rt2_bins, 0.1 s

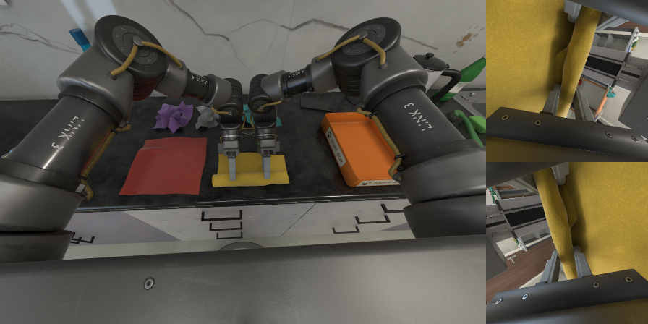R 393 -99 30, -75 0 -66, 66 -3 -75, 26. L 394 15 30, -76 1 -65, -65 1 76, 26. Base. Head -3 56. Camera 121 -4 518, 56 -3 -83, -5 -100 0

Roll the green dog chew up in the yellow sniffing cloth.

0 127 128 127 129 121 129 200 127 128 127 127 119 128 201 128 128 128 128 128
